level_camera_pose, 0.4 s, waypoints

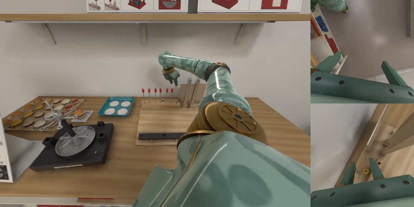R 135 344 683, 36 89 29, 63 0 -78, 38. L -649 185 -399, 0 100 0, -50 0 -86, 110. Base. Head -59 38. Camera 1430, 0 61 79, 100 0 0
R534586421536589529563500422038 L338546150500600500450500414110 B500500500 E500500

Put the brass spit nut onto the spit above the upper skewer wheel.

R528594419511596528593500464038 E501500
